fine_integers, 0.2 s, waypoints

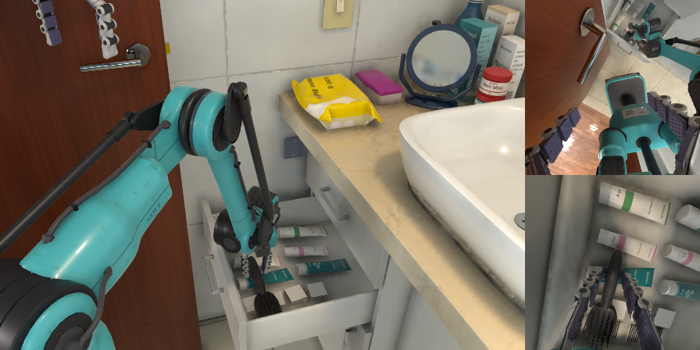R 624 -111 462, 13 13 -98, 71 -70 0, 37. L 406 97 1080, 0 0 -100, 0 -100 0, 116. Camera -113 -530 1349, 72 39 -57, 48 -88 0
62445,-11146,46187,-28288,-11775,-2607,3743,40586,9709,107956,-31411,-6,29,11598

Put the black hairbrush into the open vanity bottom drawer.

62462,-11153,46458,-28301,-11779,-2581,3965,40590,9707,107950,-31410,-2,8,11600
